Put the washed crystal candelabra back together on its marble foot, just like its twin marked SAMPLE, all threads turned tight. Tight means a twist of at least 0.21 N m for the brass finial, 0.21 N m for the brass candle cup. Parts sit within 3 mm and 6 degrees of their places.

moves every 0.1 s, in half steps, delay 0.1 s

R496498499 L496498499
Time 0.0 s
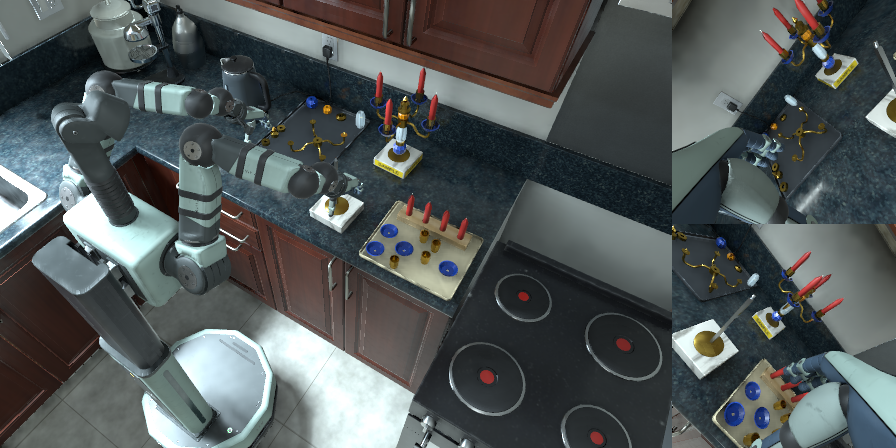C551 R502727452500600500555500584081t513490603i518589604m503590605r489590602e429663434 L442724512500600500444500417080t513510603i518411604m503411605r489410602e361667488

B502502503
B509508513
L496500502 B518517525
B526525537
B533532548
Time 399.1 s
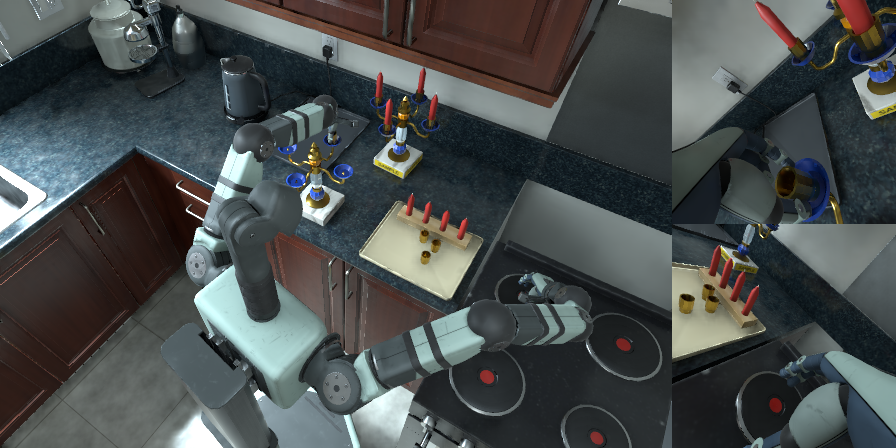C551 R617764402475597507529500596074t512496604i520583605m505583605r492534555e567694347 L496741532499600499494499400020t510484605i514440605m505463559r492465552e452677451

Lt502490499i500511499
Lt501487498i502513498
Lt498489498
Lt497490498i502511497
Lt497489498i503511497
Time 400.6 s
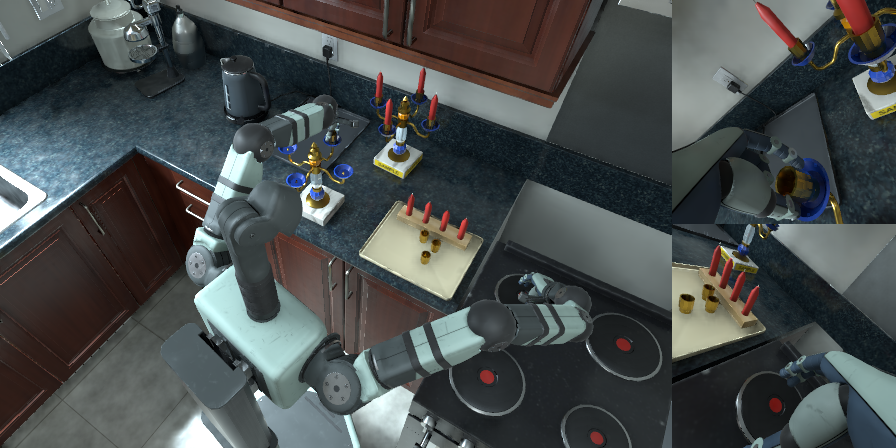C551 R617764402475597507529500596074t512496604i520583605m505583605r492534555e567694347 L496741531499600499494499400009t497478605i527448606m505463559r492465552e452677451

Lt510506500i491493500
Lt515506499i486494499
Lt513503499i488497499
Lt508499499i494502499
Lt503492499i498509499
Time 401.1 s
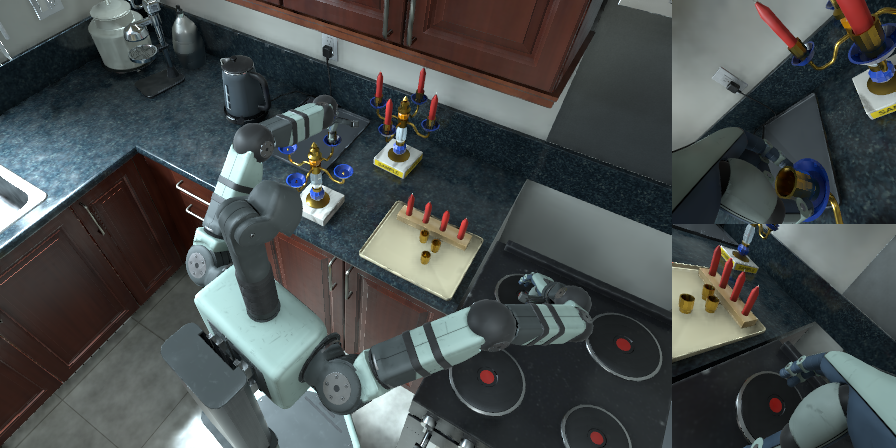C551 R617764402475597507529500596074t512496604i520583605m505583605r492534555e567694347 L496741532499600499494499400019t512483605i513440605m505463559r492465552e452677451

Lt501488498i501513498
Lt498489498i501512498
Lt497490498
Lt497489498i503511497
Lt496489498i504511497
Lt495488498i505512497
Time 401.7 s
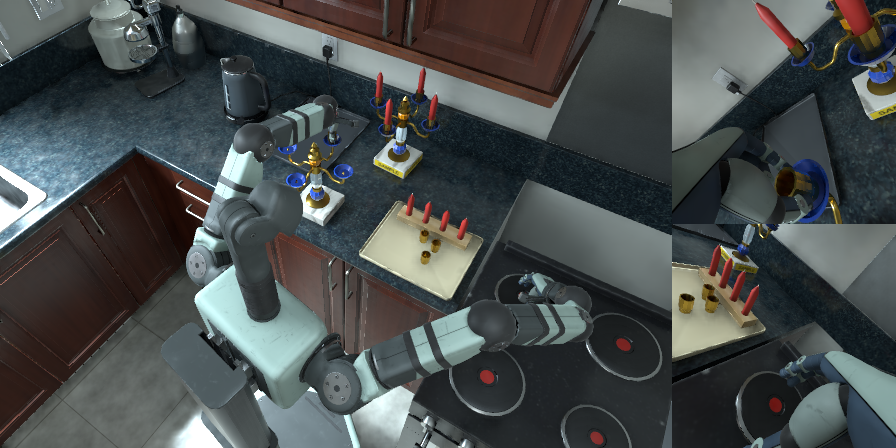C551 R617764402475597507529500596074t512496604i520583605m505583605r492534555e567694346 L496741532500600499494499400014t512480605i513444605m505463559r492465552e452677451

Lt495487498i504512497
Lt495486498i503513497
Lt496485498i502513497
hold
Lt493496499i503502499
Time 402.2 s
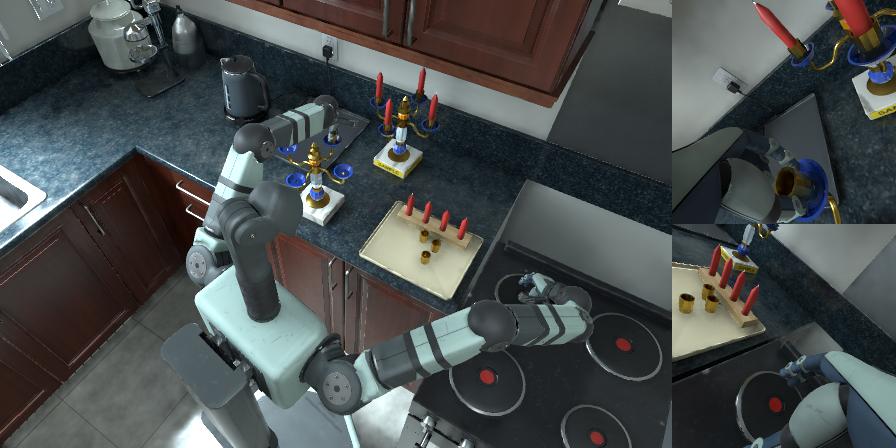C551 R617764402475597507529500596074t512496604i520583605m505583605r492534555e567694346 L496741531500600499494499400011t506479605i522448606m505463559r492465552e452677450

Lt492499499i504499499
Lt492500499i504498500
Lt499503500i501496500
Lt507506500i494493500
Lt513507500i487493500
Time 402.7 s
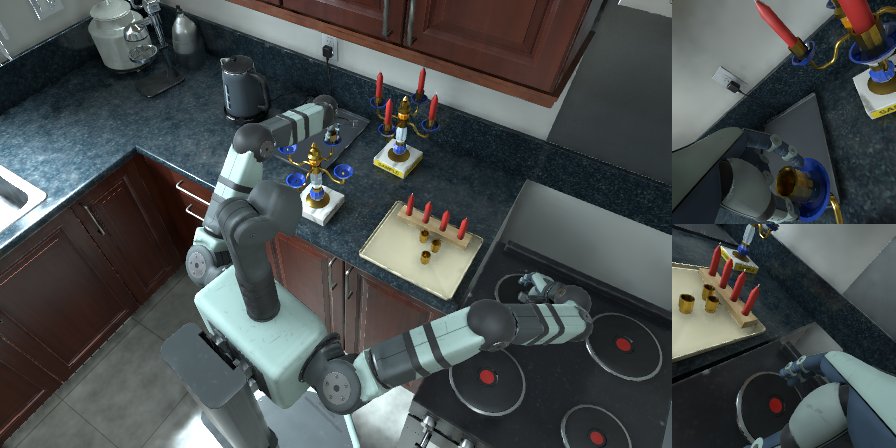C551 R617763402475597507529500596074t512496604i520583605m505583605r492534555e567694347 L495742532499600499494499400011t497478605i528446605m505463559r492465552e452677451

Lt515505500i486495500
Lt510500500i491500500
Lt505494499i497507499
Lt501488498i500512498
Lt500488498i501513498
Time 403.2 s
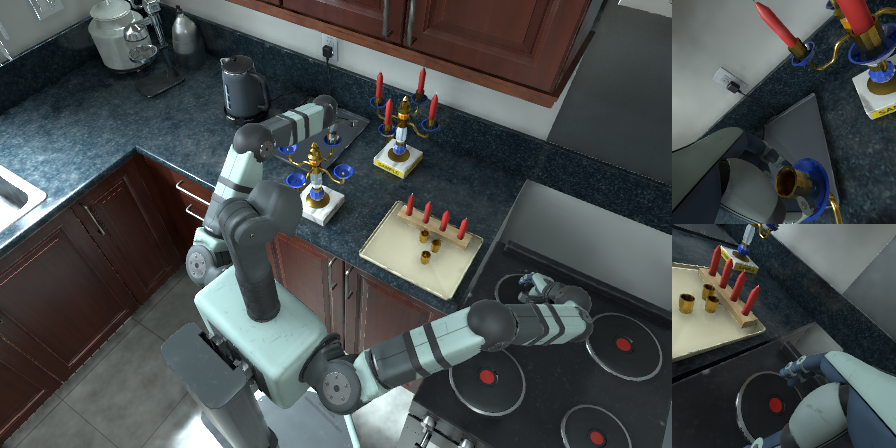C551 R617764402475597507529500596074t512496604i520583605m505583605r492534555e567694347 L496741532499600499494499400017t513482605i513442605m505463559r492465552e452677451

Lt498489498
Lt497489498i502511497
Lt497489498i504511497
Lt496488498i505511497
Lt495487498i505512497
Lt495486498i504512497
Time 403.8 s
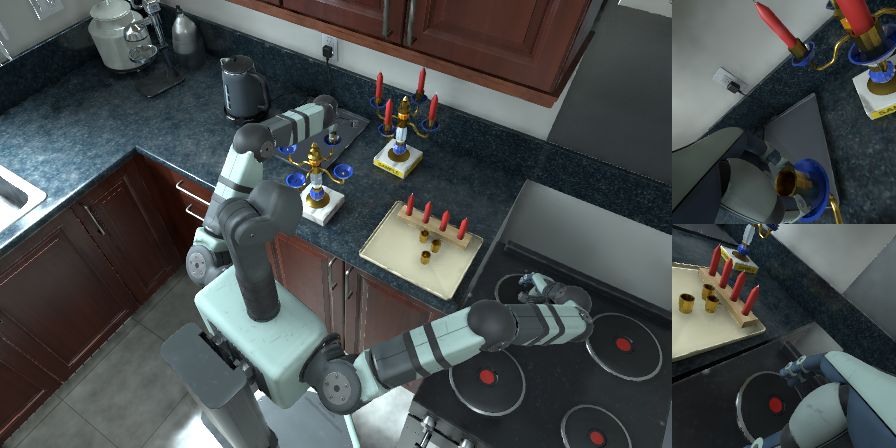C551 R617764402475597507529500596074t512496604i520583605m505583605r492534555e567694346 L496741532500600499494499400014t511480605i516445606m505463559r492465552e452677451

Lt496486498i503513497
Lt497485498i501513497
Lt498486498i499512497
Lt498492499i500506498
Lt494498499i503499500
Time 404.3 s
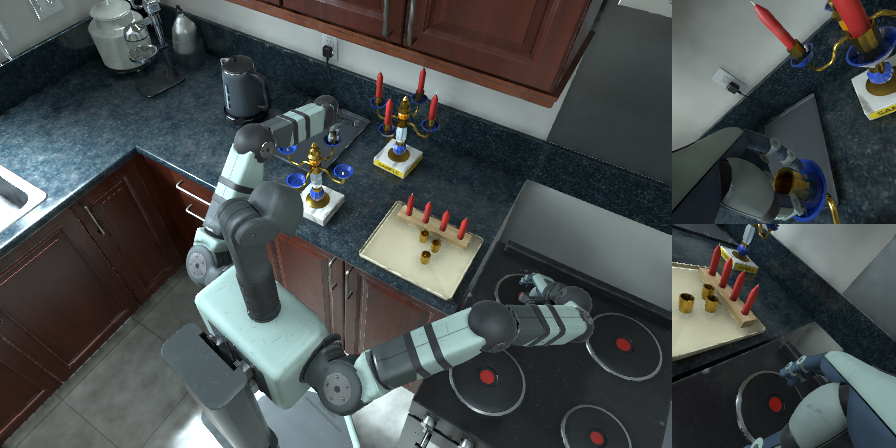C551 R618764402475597507529500596074t512496604i520583605m505583605r492534555e567694346 L496741531500600499494499400008t504477606i524451605m505463559r492465552e452677450

Lt492501499i505495500
Lt495502499i502494500
Lt503505499i496492500
Lt510507500i489492501
Lt513506500i487494500
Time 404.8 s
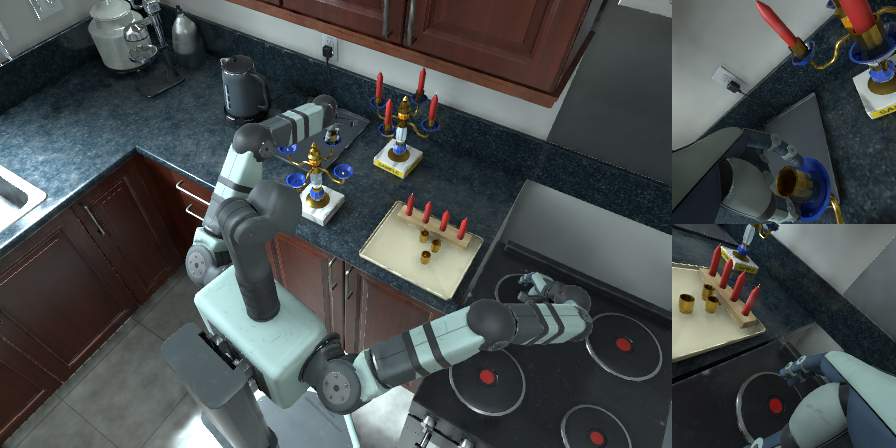C551 R617763402475597507529500596074t512496604i520583605m505583605r492534555e567694347 L495742532500600499494499400012t499479605i527445605m505463559r492465552e452677451

Lt499499500i501501500
L497500497t502499500i499499500m500500502r500500501
Lt505500499i496498500m500501503r500501503
hold
hold
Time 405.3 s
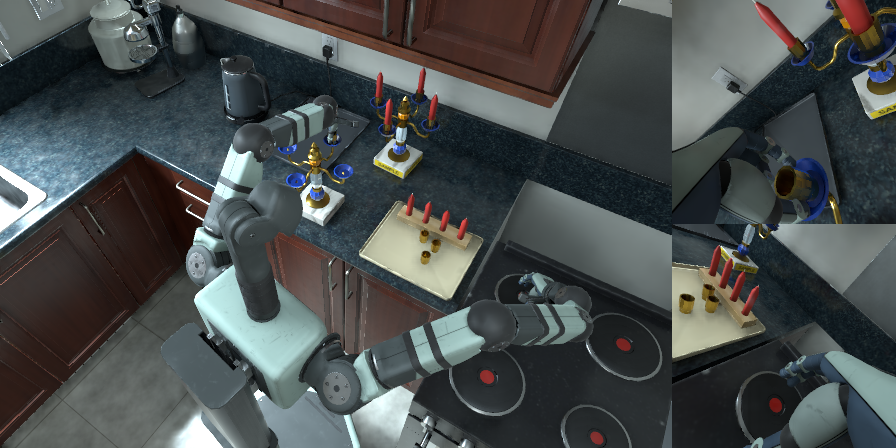C551 R617764402475597507529500596074t512496604i520583605m505583605r492534555e567694347 L496742531499600499494499400018t508482605i517440606m505463561r492466553e452677451

L497492500i498499500
L497486500
L496476499
L497468497
L497470497
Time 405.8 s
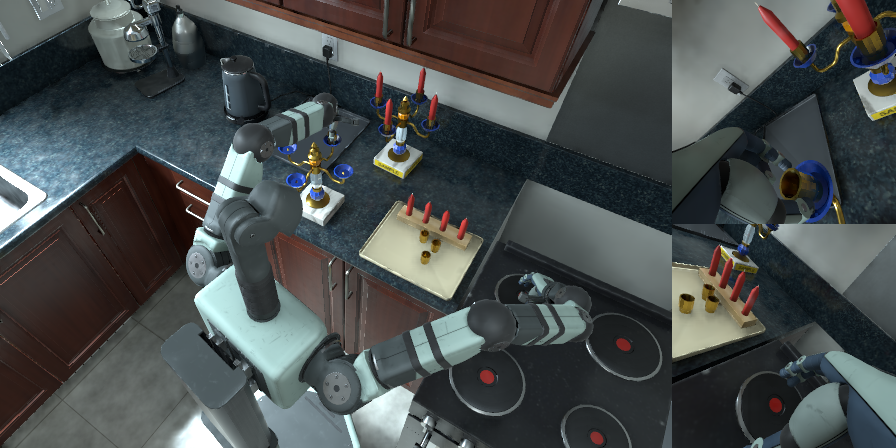C551 R617764402475597507529500596074t512496604i520583605m505583605r492534555e567694346 L496739532499600499494499400020t512483604i513438606m505464562r492466555e452676450

L497480497
hold
hold
hold
hold
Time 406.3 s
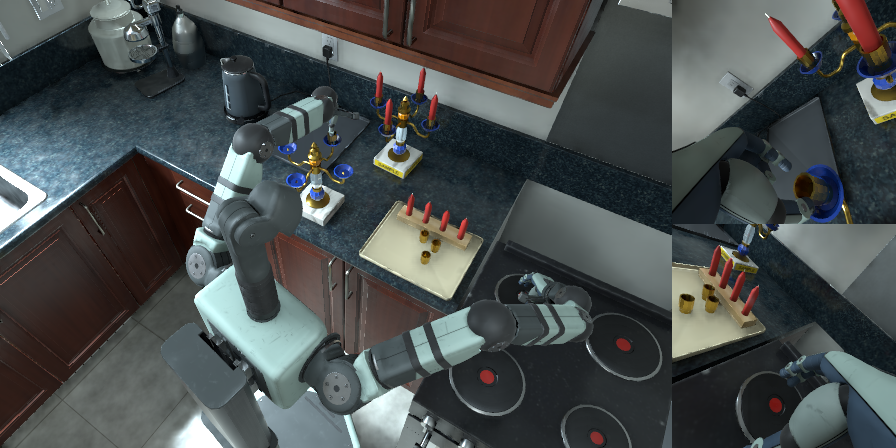C551 R617764402475597507529500596074t512496604i520583605m505583605r492534555e567694347 L496735531499600499494499400020t512484604i513438606m505464562r492466555e452676449

hold
Lt500503501i500496501m500500503
Lt500510502i500487501m499496519
Lt500518501i502480500m498476537
Lt501519499i506480498m499455537
Lt501514498i506487498m501457522
Lt500511497i505493498m502470506
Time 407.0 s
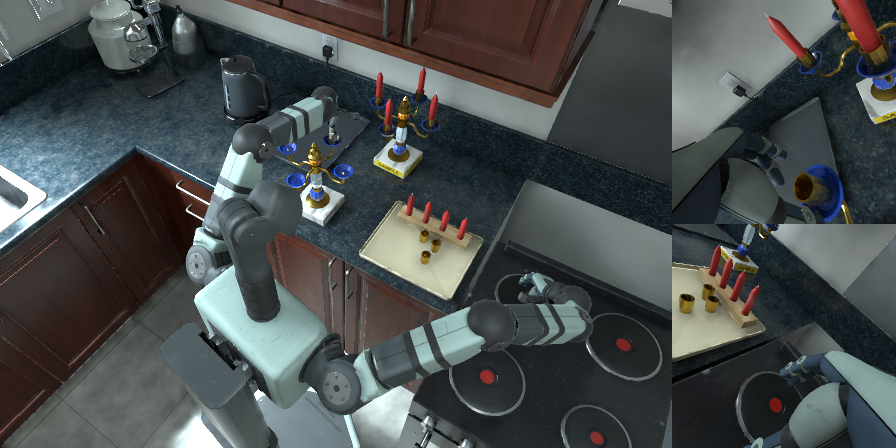C551 R617764402475597507529500596074t512496604i520583605m505583605r492534555e567694347 L496735531499600499494499400057t513500605i515418606m504443599r492466555e452676449

Lt500506498m501485500
hold
Lt500501500
Lm500499500
hold
hold
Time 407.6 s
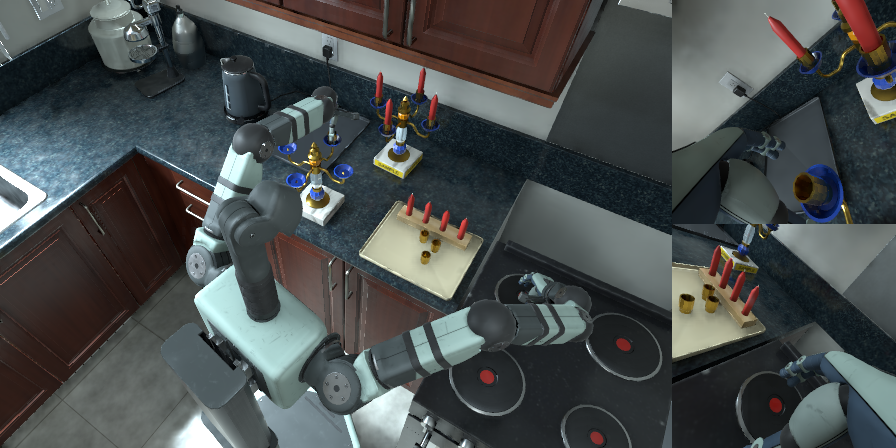C551 R617764402475597507529500596074t512496604i520583605m505583605r492534555e567694347 L496735531499600499494499400080t513510603i520411604m505410605r492466555e452676449

hold
hold
Lt500501500
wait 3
L496500499t500496501i500507501m500503500
L496502499t500493501i500511501m500507500
L496506499500498500500t500490501i500512501m500510500
L498510499t500490500i500511500m500511500
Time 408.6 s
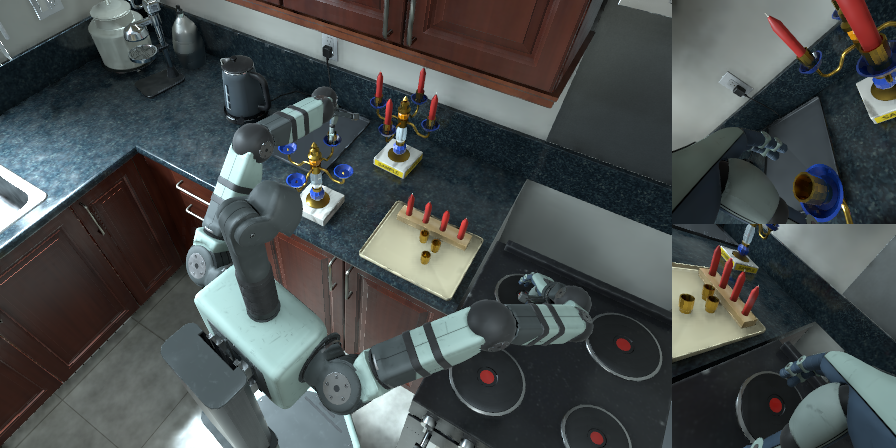C551 R617764402475597507529500596074t512496604i520583605m505583605r492534555e567694347 L495735531499600499494499400079t513507604i520418605m505414605r492466555e452676449

L498512499t500490500i500511500m500511500
L497510497t500489500i500511500m500511500
L497510497t500489500i500505500m500511500
L497510497t500494500i500504500m500505500
L496510499t500496500m500505500
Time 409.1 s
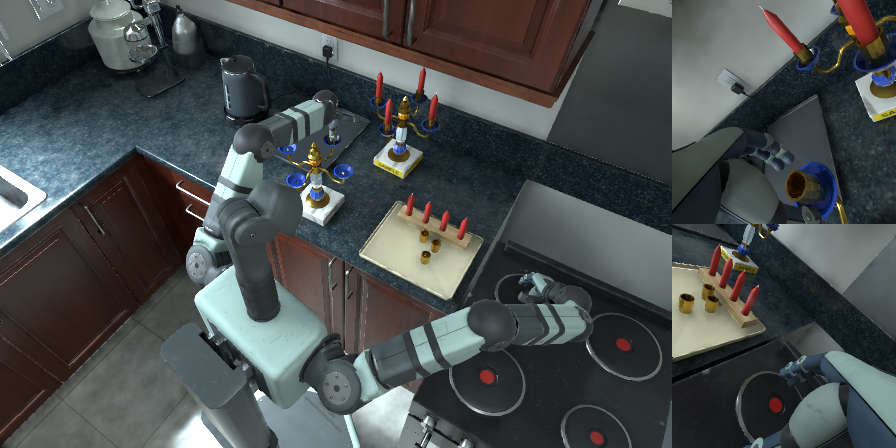C551 R617764402475597507529500596074t512496604i520583605m505583605r492534555e567694347 L496738531499600499495499400046t513491604i520434605m505431605r492466555e452676449

L496510499m500502500
L496510499t500488499i499506500m500506499r500500499
L497510497500498500500t500498500i500501500m500501500r500500501
L497506497i500499500r500500501
L498504499
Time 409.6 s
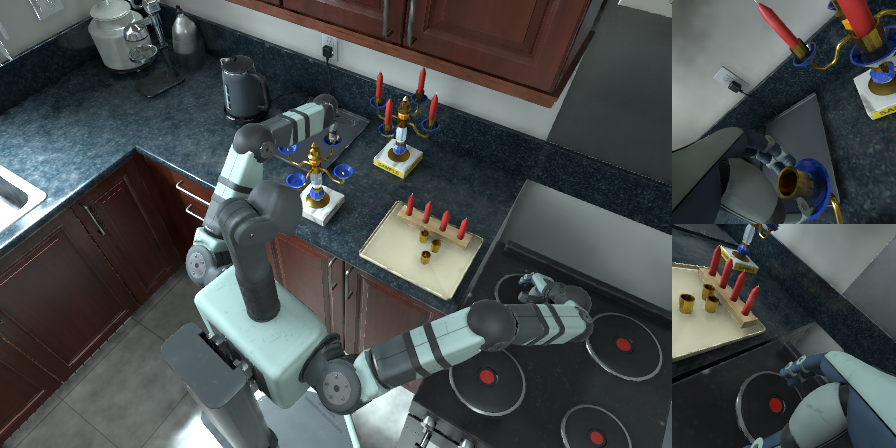C551 R617764402475597507529500596074t512496604i520583605m505583605r492534555e567694347 L496741531499600499495499400031t513482604i520439605m505438605r492466555e452677450

hold
L496500499
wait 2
Lt500498500i500502500m500502500
Lt500495500i500505500m500505500
Lt500492500i500509500m500508500
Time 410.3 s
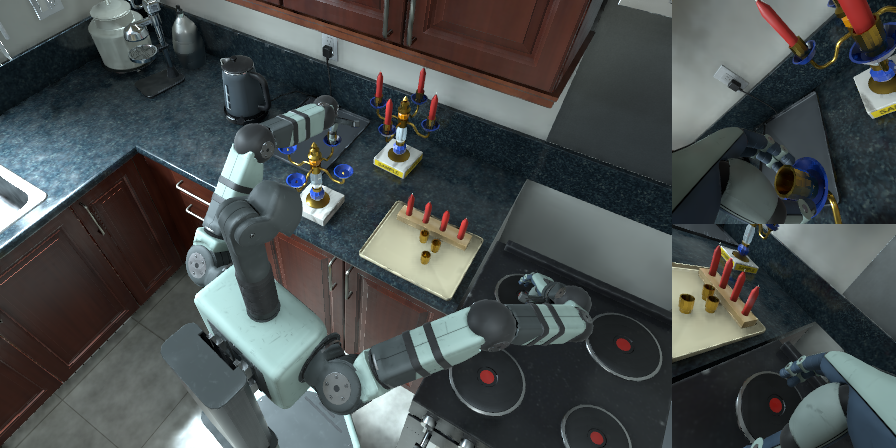C551 R617764402475597507529500596074t512496604i520583605m505583605r492534555e567694347 L496741531499600499495499400034t513484604i520437605m505437605r492466556e452677450

Lt500490500i500508500m500507500
Lt500492499i500504499m500504499r500500499
Lt502481494i499509497m500509496r500500497
Lt503469486i498515494m500514493
Lt503469486i498515495m500515493
Lt502471487i497515495m500516493r500500498
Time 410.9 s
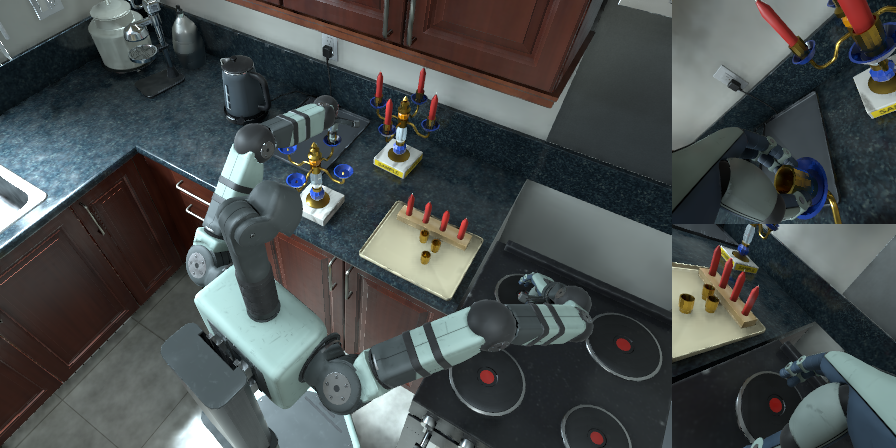C551 R617764402475597507529500596074t512496604i520583605m505583605r492534555e567694347 L496741531499600499495499400020t514477604i520444605m505443605r492466553e452677450

Lt501478492i498512497m500513496r500500498
L497496500501502498500r500500498
L496498499501510498500r500500498
L496498499500520500500t501475490m499513494r500500498
L496498499500524500500t501472489i497513496m499514494r500500498
L496498499500526500500t501470487i497515495m499516493r500499498
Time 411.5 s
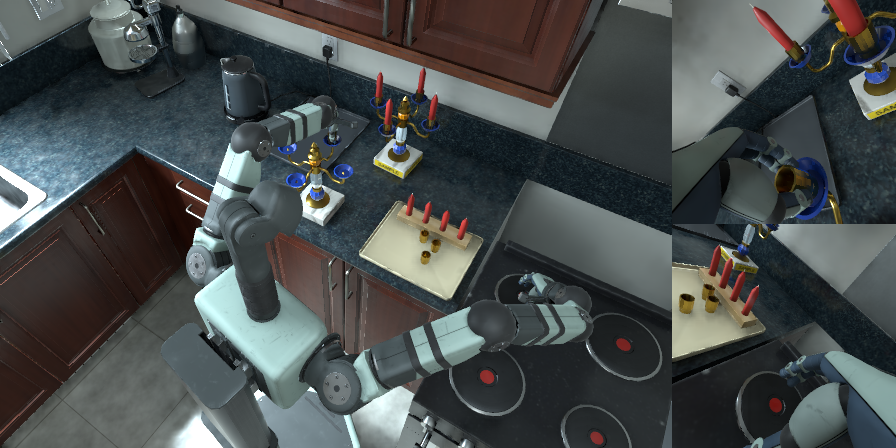C551 R617764402475597507529500596074t512496604i520583605m505583605r492534555e567694347 L496741531499600500488499401021t515477604i521444605m505444605r492466550e450676450

L496498499500526500500t501468485i497516494
L497498500498526499500i498517494m500516493r500499499
L497498500498526499500t500468485r500499499
L497498500500526500500
L497498500500526500500
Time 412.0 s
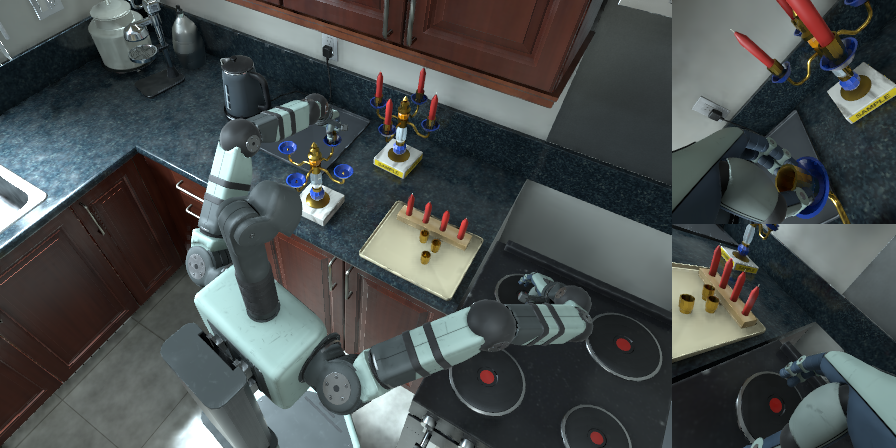C551 R617763402475597507529500596074t512496604i520583605m505583605r492534555e567694347 L495741531500600499466499406020t517477604i520444605m504445605r492465548e444675452

L497498500500524500500t497469486m500514493r500499499e480508518
L497498500500518500500t496470487i497516494m500513494
L497498500500512500500
L497498500500510500500t495471488i498515495
L497498500500510500500
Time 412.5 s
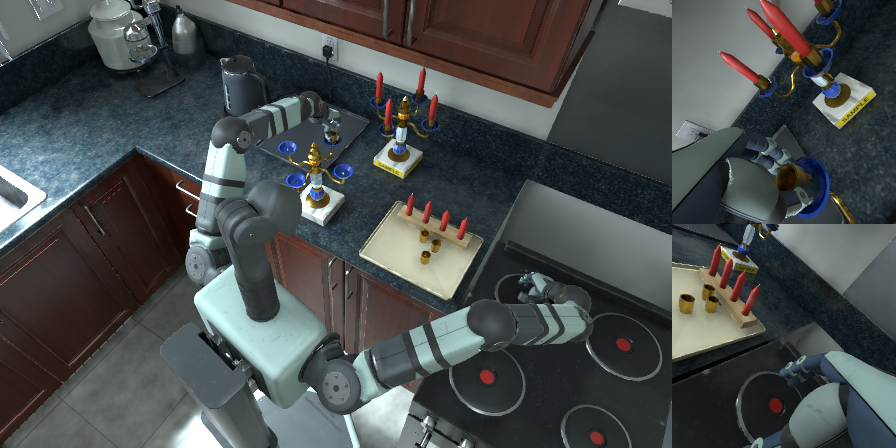C551 R617763402475597507529500596074t512496604i520583605m505583605r492534555e567694347 L495741531499600500449499414020t517477604i519444605m504445605r492463547e439676455

L497498500500510500500
L497498500498508499500
L497498500498508499500t494471488
L497498500500510500500
L497498500500510500500t493471488m501511495
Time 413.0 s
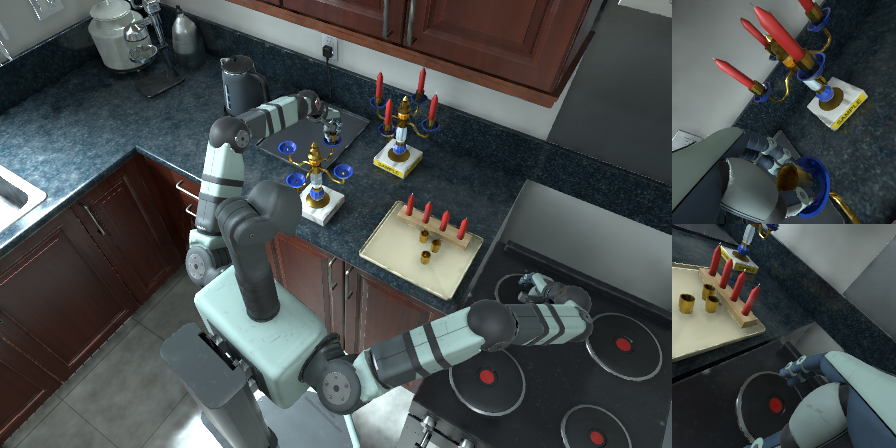C551 R617764402475597507529500596074t512496604i520583605m505583605r492534555e567694347 L495741531499600499443499418020t517477604i520444605m504446605r492463547e438676456

L497498500500508500500
L497498500500508500500
L498498499500510500500t494472488i498514495
L498498499500510500500
L497498500501510498500
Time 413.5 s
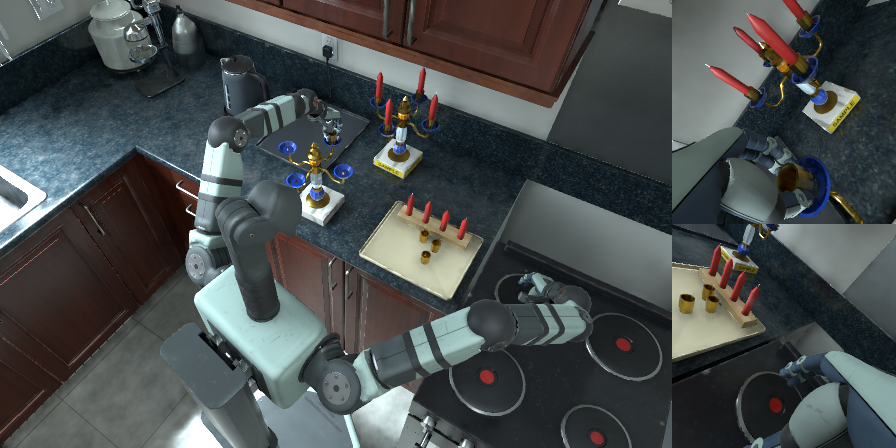C551 R617763402475597507529500596074t512496604i520583605m505583605r492534555e567694347 L495741531499600499437499422020t515478604i521444605m505445605r492463547e437677456

L497498500501510498500
L497498500500510500500
L498500499500500500500t495471487i497515495
hold
hold
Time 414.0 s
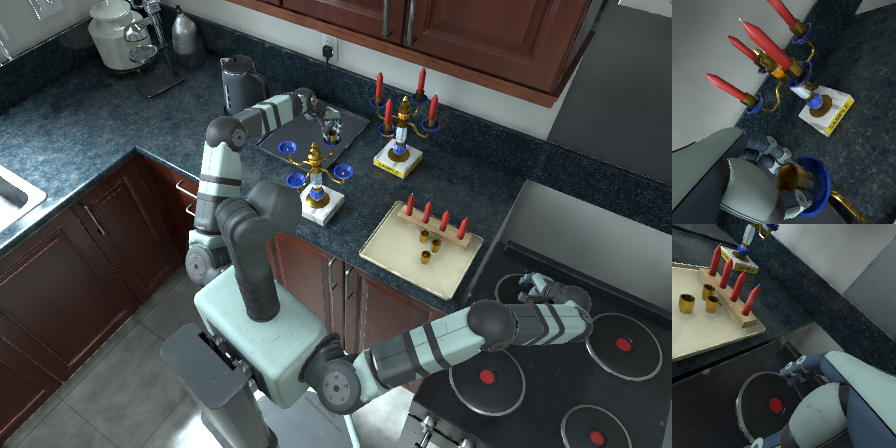C551 R617763402475597507529500596074t512496604i520583605m505583605r492534555e567694347 L495741531499600500433499426020t514478604i521444605m505445605r492463547e436677457

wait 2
L497500500500500500500t496475490i498513496m500510496
L497498500500498500500t497489497i499506499m500504499
Lt500501500i500499500m500499500
hold
Li500499500m500499500
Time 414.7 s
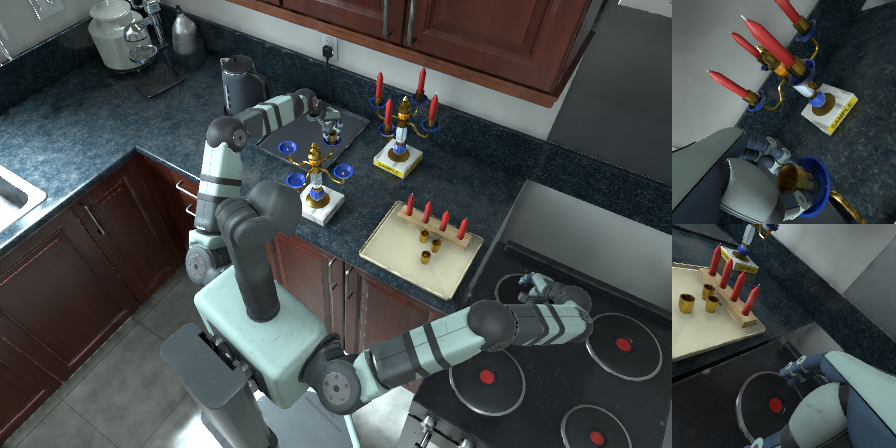C551 R617764402475597507529500596074t512496604i520583605m505583605r492534555e567694347 L495741531499600500435500424022t514479604i520443605m505445605r492463547e436677457

L497500497t499500500i500499500m500499500
Lt499501500i500498500m500497500
Lt499505500i500494500m500493500r500501502
Lt499507500i500493500m500492500r500502505
Lt499504500i500496500m500495500r500502505
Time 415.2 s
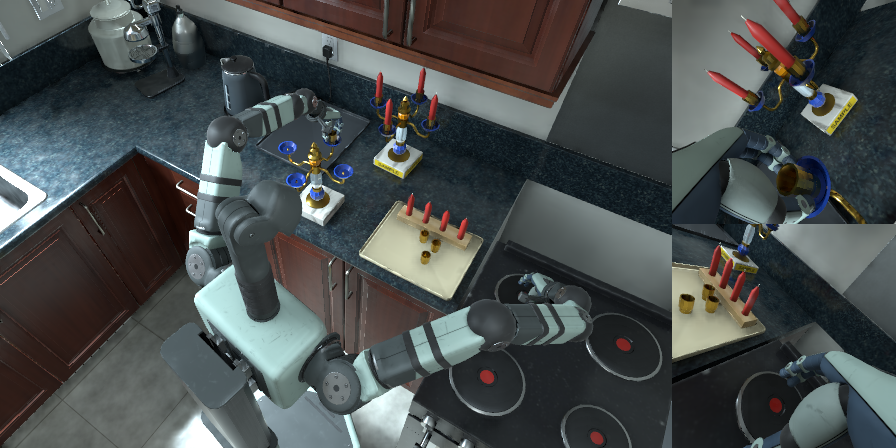C551 R617764402475597507529500596074t512496604i520583605m505583605r492534555e567694347 L495741531499600500435500424032t513483605i520438605m505439605r492464548e436677457

Lr500502505
Lr500501504
Lr500500503
L497498497
Lr500500501
hold
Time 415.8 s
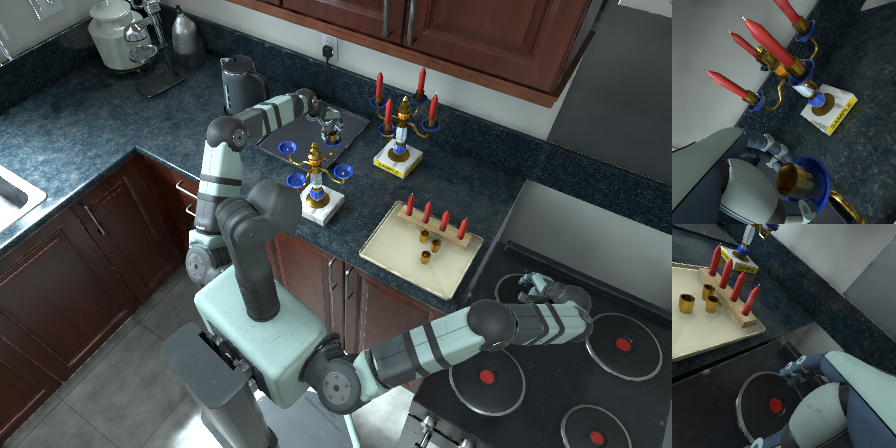C551 R617764402475597507529500596074t512496604i520583605m505583605r492534555e567694347 L495741531499600500435500424038t513486605i520435605m505436605r492466555e436677457

hold
L497486497t500503500i500497500m500496500
L500472497
L507458488500504500500
L520456472500510500500
L539462449500520500500
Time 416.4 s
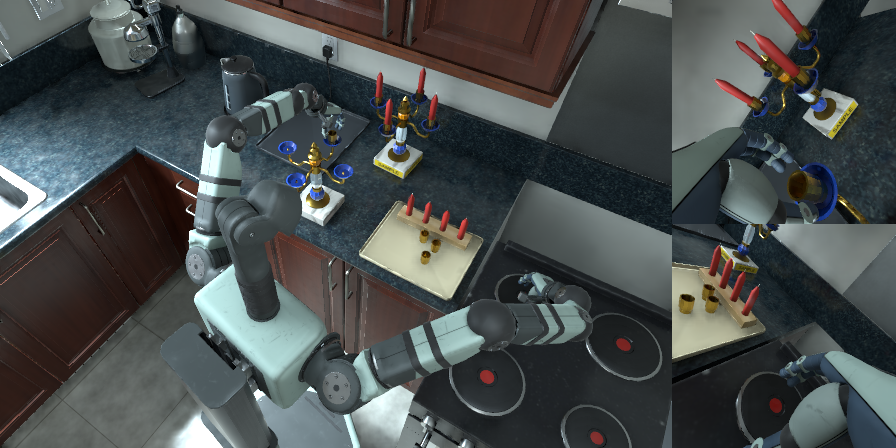C551 R617764402475597507529500596074t512496604i520583605m505583605r492534555e567694347 L496735530499600500433499426044t513489605i520433605m505432605r492466555e436675455

L558474429500528500500
L566490420498532499500
L566500422498534499500
L562518427500534500500
L560534427500534500500
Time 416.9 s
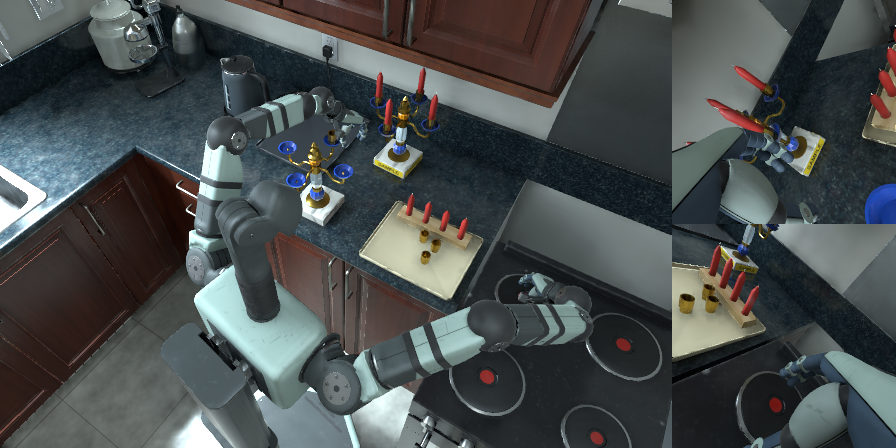C551 R617764402475597507529500596074t512496604i520583605m505583605r492534555e567694347 L512731512499600500416499446044t513489605i520432605m505432605r492466555e438671450

L557546428498532499500
L557554430498532499500
L557558430500534500500
L556560432500534500500
L555558434498532499500
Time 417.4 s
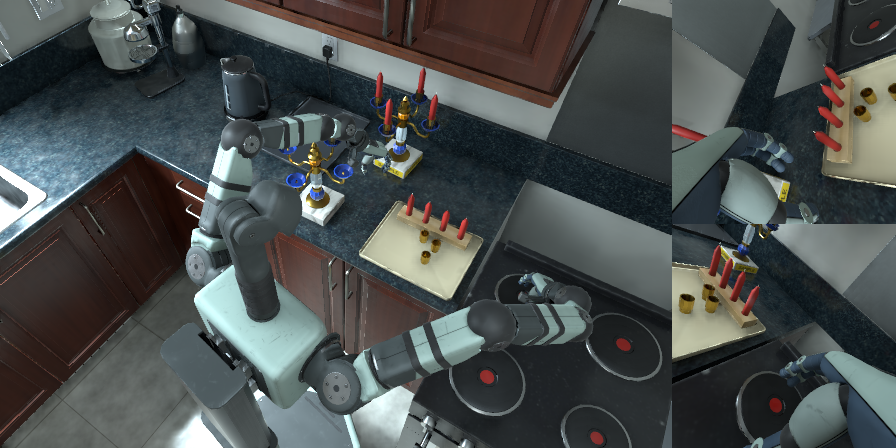C551 R617764402475597507529500596074t512496604i520583605m505583605r492534555e567694347 L528745493499600500403499474044t513489605i520432605m505432605r492466555e446674450

L556560432498534499500
L556558432501534498500
L556558429501534498500
L554556431498532499500
L556558432498532499500
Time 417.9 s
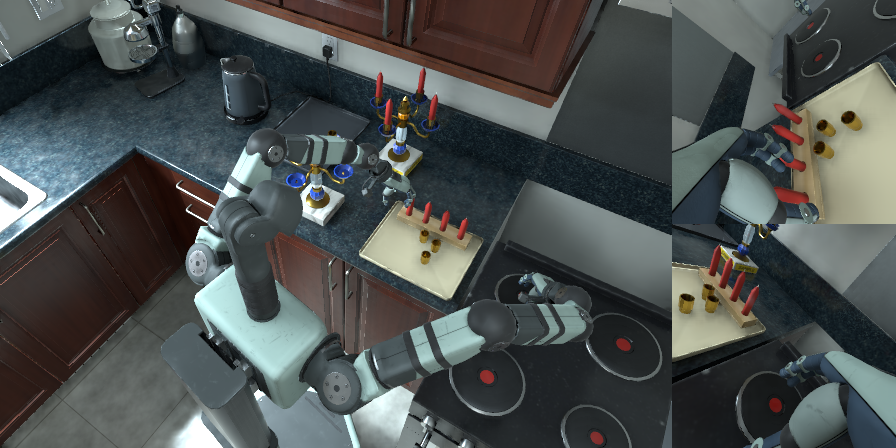C551 R617764402475597507529500596074t512496604i520583605m505583605r492534555e567694347 L544761475500600500400500504044t513489605i520432605m505432605r492466555e458681451

L556560432500532500500
L555558434500532500500
L549552437498530499500
L544546443500528497500
L530534460501520498500
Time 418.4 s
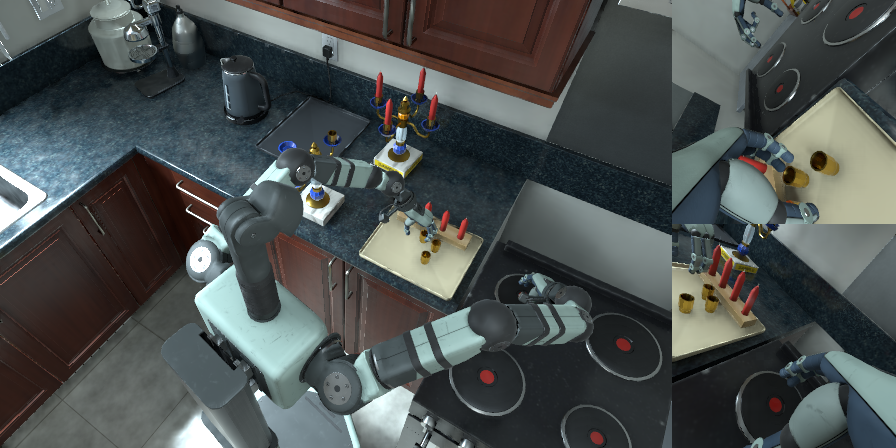C551 R617764402475597507529500596074t512496604i520583605m505583605r492534555e567693347 L559776457499600499405500533044t513489605i520432605m505432605r492466555e473695449

L517520476500512500500
L506508487
hold
hold
hold
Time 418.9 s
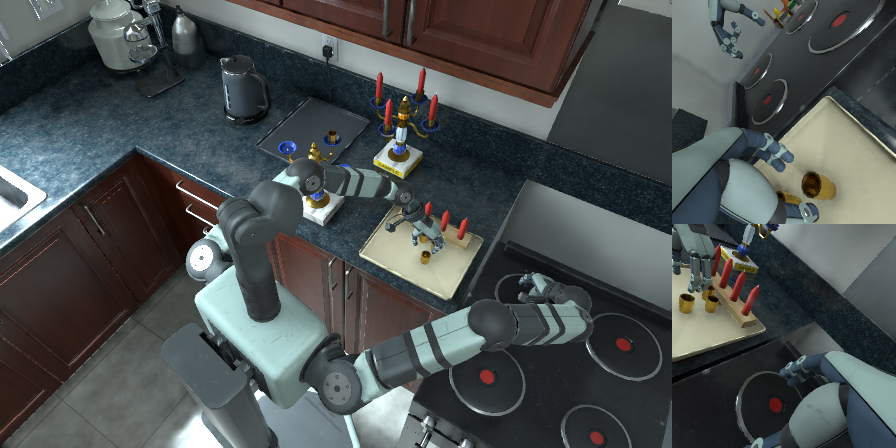C551 R617764402475597507529500596074t512496604i520583605m505583605r492534555e567693347 L563780453499600500408500540044t513489605i520432605m505432605r492466555e479701448

hold
hold
L497496503
L496496505
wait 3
Lt500501500i499499500m500501500
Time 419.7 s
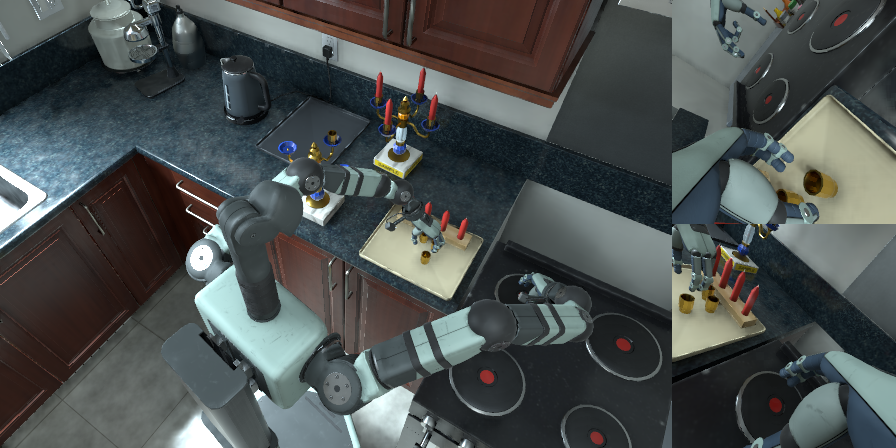C551 R617764402475597507529500596074t512496604i520583605m505583605r492534555e567693347 L563780453499600500408500540044t513489605i520432605m505432605r492466555e479701448

Lt500505501i498493501m499509498
Lt500513501i496486501m499524483
Lt500518499i495483499m500528467
Lt500516498i495487497m501519464
Lm501508476
Li498497499
